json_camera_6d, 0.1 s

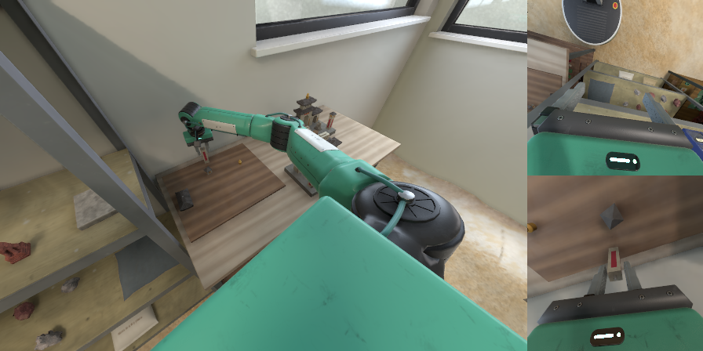R -287 -117 835, -8 54 84, -90 32 -29, 32. L -382 219 146, 0 67 74, -75 49 -44, 110. Base. Head -41 48. Camera 1477, 0 -67 -75
{"right": {"position": [-0.287, -0.117, 0.835], "rotation": [0.425, 0.781, -0.458, -0.902, 0.321, -0.289], "gripper": 0.032}, "left": {"position": [-0.382, 0.219, 0.146], "rotation": [0.659, 0.559, -0.503, -0.752, 0.490, -0.441], "gripper": 0.110}, "base": [0.000, 0.000, 0.000], "head": [-0.718, 0.840]}

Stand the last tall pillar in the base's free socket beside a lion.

{"right": {"position": [-0.287, -0.114, 0.838], "rotation": [0.423, 0.783, -0.457, -0.903, 0.320, -0.287], "gripper": 0.032}, "left": {"position": [-0.382, 0.219, 0.146], "rotation": [0.659, 0.559, -0.503, -0.752, 0.490, -0.441], "gripper": 0.110}, "base": [0.000, 0.000, 0.000], "head": [-0.718, 0.840]}
